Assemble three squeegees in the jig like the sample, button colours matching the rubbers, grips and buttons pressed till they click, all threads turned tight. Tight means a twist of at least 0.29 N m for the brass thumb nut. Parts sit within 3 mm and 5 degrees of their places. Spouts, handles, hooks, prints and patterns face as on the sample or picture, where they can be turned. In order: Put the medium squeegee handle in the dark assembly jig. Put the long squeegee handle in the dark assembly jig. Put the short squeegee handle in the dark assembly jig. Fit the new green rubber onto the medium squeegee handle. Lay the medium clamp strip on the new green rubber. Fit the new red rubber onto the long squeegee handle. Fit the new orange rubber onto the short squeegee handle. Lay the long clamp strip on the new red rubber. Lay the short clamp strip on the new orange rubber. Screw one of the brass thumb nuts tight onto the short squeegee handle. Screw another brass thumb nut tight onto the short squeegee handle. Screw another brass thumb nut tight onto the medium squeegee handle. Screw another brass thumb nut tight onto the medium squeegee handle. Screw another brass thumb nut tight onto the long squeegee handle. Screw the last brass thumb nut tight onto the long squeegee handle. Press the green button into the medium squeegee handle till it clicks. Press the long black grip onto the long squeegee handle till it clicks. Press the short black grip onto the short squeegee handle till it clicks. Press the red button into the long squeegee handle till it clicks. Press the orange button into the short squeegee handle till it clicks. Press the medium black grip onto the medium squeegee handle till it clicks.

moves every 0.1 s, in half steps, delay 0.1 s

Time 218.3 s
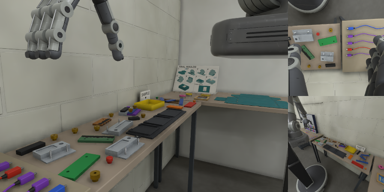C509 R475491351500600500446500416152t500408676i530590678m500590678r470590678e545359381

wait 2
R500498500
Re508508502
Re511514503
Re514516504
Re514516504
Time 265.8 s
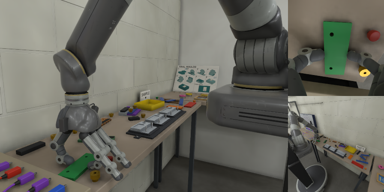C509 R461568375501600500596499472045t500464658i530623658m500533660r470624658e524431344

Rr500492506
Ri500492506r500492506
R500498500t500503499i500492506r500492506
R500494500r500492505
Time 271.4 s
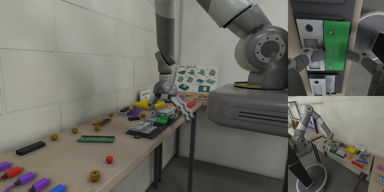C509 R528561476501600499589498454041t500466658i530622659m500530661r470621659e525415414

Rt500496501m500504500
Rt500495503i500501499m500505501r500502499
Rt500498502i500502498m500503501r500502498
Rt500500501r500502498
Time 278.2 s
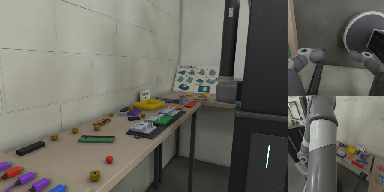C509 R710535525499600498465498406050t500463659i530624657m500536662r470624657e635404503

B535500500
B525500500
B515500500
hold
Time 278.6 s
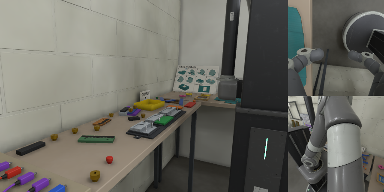C509 R717535538499600498465498406050t500463659i530624657m500536662r470624657e643404518

B500500505
B499500513
B500500522
B500500529
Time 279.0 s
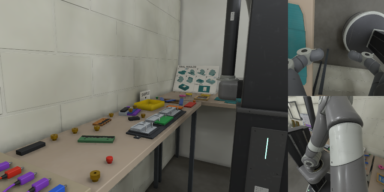C509 R715535540499600499467498405050t500463659i530624657m500536662r470624657e642404519

R498500501 B500500536
B500500543
B500500550
B500500555
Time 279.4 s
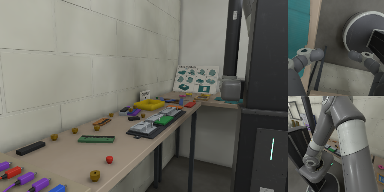C509 R704535549500600498479498402050t500463659i530624657m500536662r470624657e636404520

B500500560
B500500565
R498500501 B500500570
B500500574
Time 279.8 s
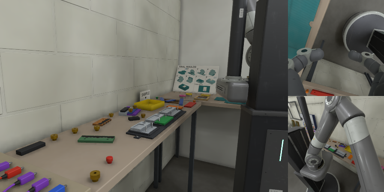C509 R688535559500600498495498400050t500463659i530624657m500536662r470624657e624404519

B500500577
B500500579
B500500580
B500500581
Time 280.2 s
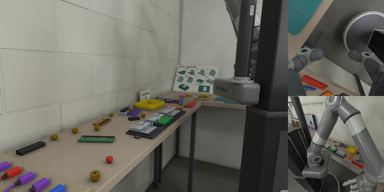C509 R663535569500600498519498402050t500463659i530624657m500536662r470624657e610404515

B500500582
B500500582
B500500580
B500500577
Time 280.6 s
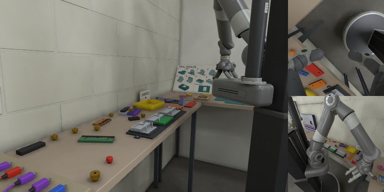C509 R634535573501600498543498410050t500463659i530624657m500536662r470624657e596404507

B500500575
B500500572
B500500568
B500500562
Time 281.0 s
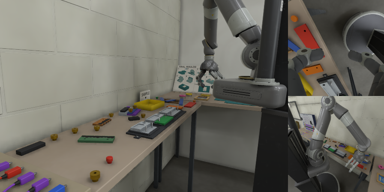C509 R604535569501600499565498424050t500463659i530624657m500536662r470624657e586404497

B500500557
B500500552
B500500545
B500500539
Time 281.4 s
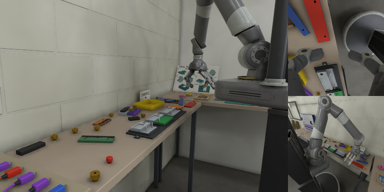C509 R585535562501600499577498436050t500463659i530624657m500536662r470624657e580404487

R503500501 B500500532
B500500524
B500500516
R501500502 B500500509
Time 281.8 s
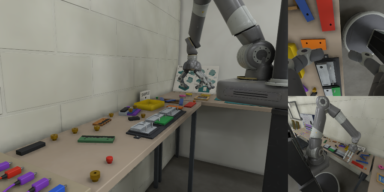C509 R577535557501600499582498443050t500463659i530624657m500536662r470624657e577404482

hold
hold
hold
Rt500498502m500501502
Rt500489510m500512510
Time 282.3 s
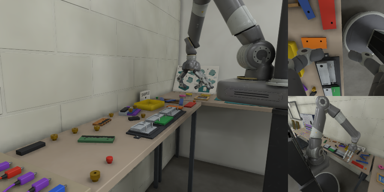C509 R576535557501600499583498444050t500463659i530624657m500536662r470624657e577404481

Rt500471518m500531517
Rt500455515m500540514
Rt500461508m500535507
Rm500522500
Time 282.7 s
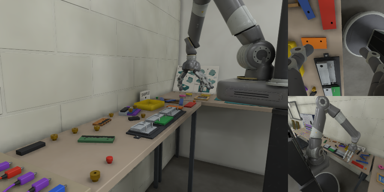C509 R576535557501600499583498444107t500436677i530624657m500566679r470624657e577404481

Rt500486497m500512498
Rt500493498
hold
R498500504500502500500t500506500m500495500
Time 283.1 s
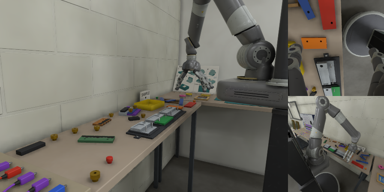C509 R576535557501600499583498444152t500408676i530624657m500589678r470624657e577404481

R491504512500506500500t500510500m500495500
R480508530500514500500m500495500
R470514552500524500500t500502499m500496500
R456518572500532500500t500501499m500496500
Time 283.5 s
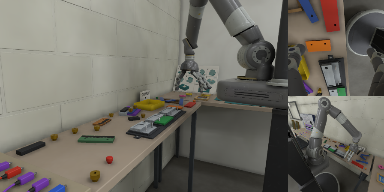C509 R573537562501600499578498437143t500417676i530624657m500583678r470624657e573406483

R443522590503540501500t500504502i500498502m500490503r500499502
R438526600503546501500t500500499i500501500m500499500r500501500
R437528603503548501500t500506502i500499501m500489502r500498502
R435528604502548503500t500516503i500495505m500474502r500495505
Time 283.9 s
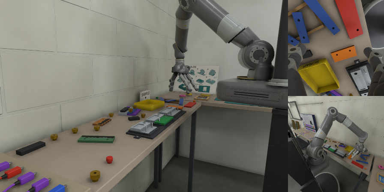C509 R562541579502600499558498419135t500419677i530624657m500577680r470625657e558421495

R433526605502548503500t500502500i500499500m500499500r500500499
R437524603504548502500t500495498i500503497m500512497
R441526598504544502500r500504496
R448526583504538502500
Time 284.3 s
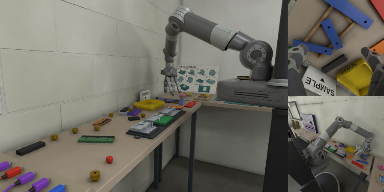C509 R546548604501600499520498402129t500422677i530623658m500574680r470623658e549442511

R461526561504528502500
R476524539504516502500
R491522517504508502500
R498518504
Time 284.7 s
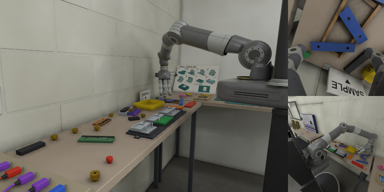C509 R539554616501600499501499400137t500419676i530624657m500579678r470624657e548457522

hold
hold
hold
hold
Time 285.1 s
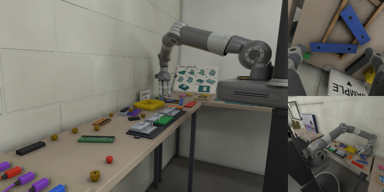C509 R539556616500600500501500400137t500419676i530624657m500579678r470624657e548458522

R495502503
R487508505500498500500
R489520504
R493528504
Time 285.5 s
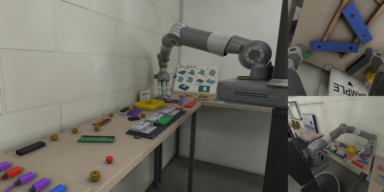C509 R538556617500600500502500400137t500419676i530624657m500579678r470624657e548459522

R498526501
R500520500
R500512500
hold
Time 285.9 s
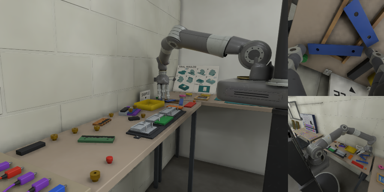C509 R537562617500600500502500400137t500419676i530624657m500579678r470624657e547463523

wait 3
Rt500506500m500496500
Rt500507500m500495500
Rt500505500m500495500
Rt500502500m500495500
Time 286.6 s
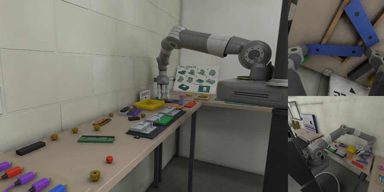C509 R537562617500600500502500400128t500424676i530624657m500575678r470624657e547463524

Rt500501500m500496500
Rt500502500m500499500
Rt500500501i500499501m500496501r500498502
Rt500501501i500494505m500495501r500496504
Rt500502501i500493506m500493501r500494505
Rt500504500i500492506m500495500r500492506
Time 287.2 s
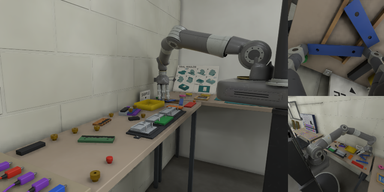C509 R537562617500600500502500400125t500424676i530623658m500572678r470623658e547463523

R500498500i500493506r500492506
R500486500i500494505r500494505
R501472497r500495504
R499454487500492500500i500501499m500495501
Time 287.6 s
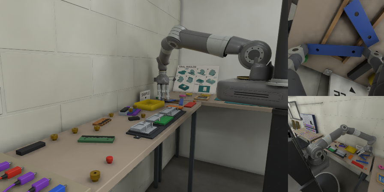C509 R536561617500600500502500400123t500424676i530615666m500571678r470614665e547462523

R498444469499484498500
R495450443499470498500
R493468416500454500500i500499500
R492486394498442501500
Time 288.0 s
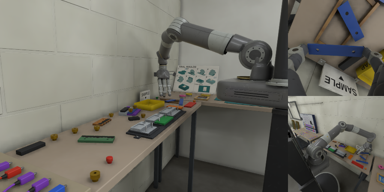C509 R536551610500600501515501401123t500425676i530615665m500571678r470611667e547452516

R491496380499436498500i500497502r500499500
R490500374499432498500
R491500372499432498500
R492500373498432497500
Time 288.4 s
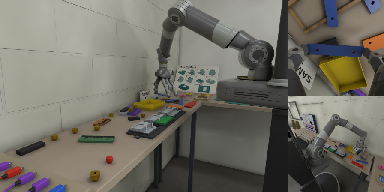C509 R534549585499600501559501419123t500425676i530612667m500571678r470610668e547435497

R490500374498432497500
R489500373497432499500
R491500372497432499500
R493500375499432498500
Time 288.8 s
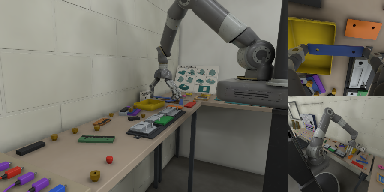C509 R532549557499600501592501460123t500425676i530612667m500571678r470610668e554420481

R491500376499434498500
R488500375499434498500
R491498376499434498500
R491498376497432499500
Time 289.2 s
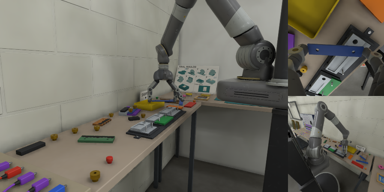C509 R530549529500600501599500511123t500425676i530612667m500571678r470610668e565410469

R490500374497432499500
R491500376499434498500
R490500379499436498500
R492502389498442501500
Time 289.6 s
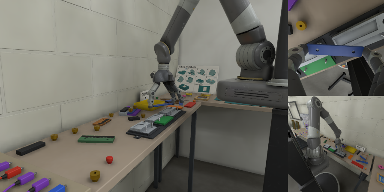C509 R528549505500600501584500555123t500425676i530612667m500571678r470610668e575404460

R495504406498448501500
R495508431497462499500
R496514454497476499500
R498520476498488501500
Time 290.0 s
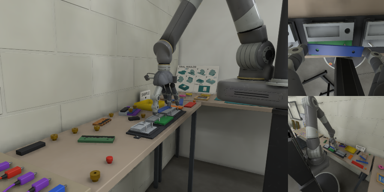C509 R526550481500600501551499586123t500425676i530612667m500571678r470610668e579402455

R500520493500496500500
R500512500
hold
hold
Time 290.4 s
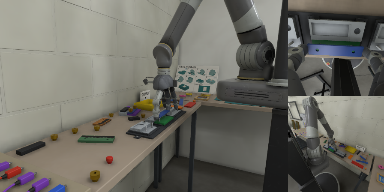C509 R525554477500600501545499589123t500425676i530612667m500571678r470610668e577403454

R503504501
R502510503
R501510502
R500508500
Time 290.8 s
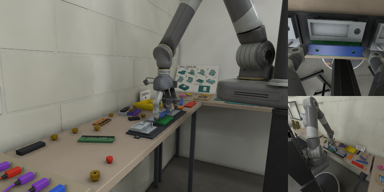C509 R526555478500600500546499589123t500425676i530612667m500571678r470610668e576404455

R500508500
R501512502
R501514502
R500512500
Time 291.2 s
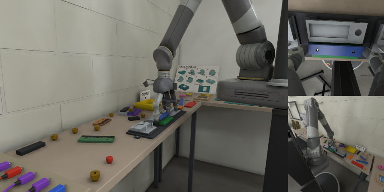C509 R526557478500600500546500589123t500425676i530612667m500571678r470610668e574405455

R500506500
hold
hold
hold
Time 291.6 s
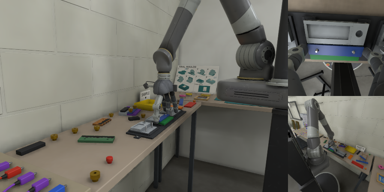C509 R526559478500600500546500589123t500425676i530612667m500571678r470610668e572406455

R500500500t500501500m500498500
Rt500501500m500500501
Rt500498500m500502500
Rt500497500m500503500
Rt500496500m500503500
